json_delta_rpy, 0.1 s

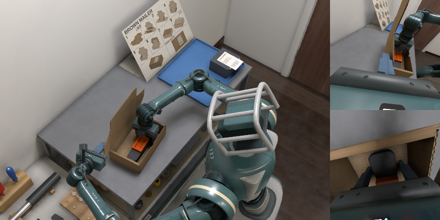R 467 -48 15, 0 0 -100, -100 0 0, 74. L 553 158 181, 9 -94 -34, -100 -9 -2, 0. Base. Camera -82 859 1666, 27 -53 -80, -88 -47 2

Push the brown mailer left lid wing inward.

{"left": {"position": {"x": -9.5, "y": -5.8, "z": 0.1}}}
